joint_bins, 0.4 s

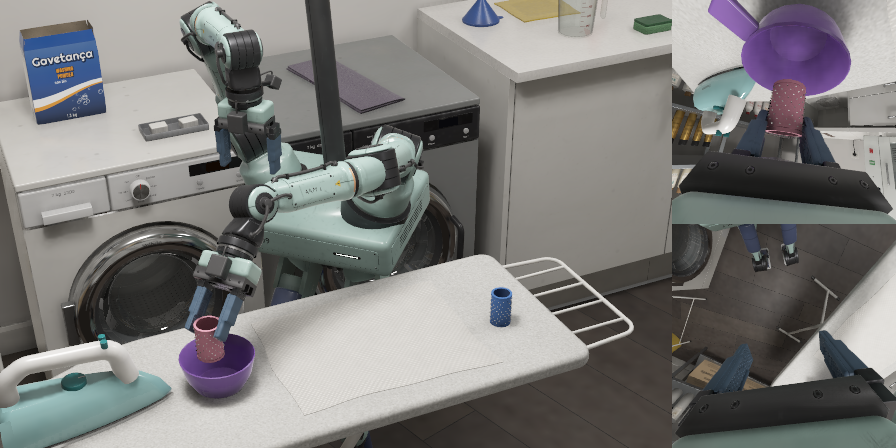R joints -46 18 0 75 -20 94 44, 297 14 1111, 0 0 -100, 0 100 0, 94. L joints 8 55 60 48 -90 53 31, 675 118 1003, 75 -5 -66, 7 100 0, 45. Torso joints 271. Camera 1901 891 2002, -80 -35 -49, -39 92 -3

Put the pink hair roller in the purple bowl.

128 128 128 128 128 128 128 255 136 135 119 144 117 113 147 114 128
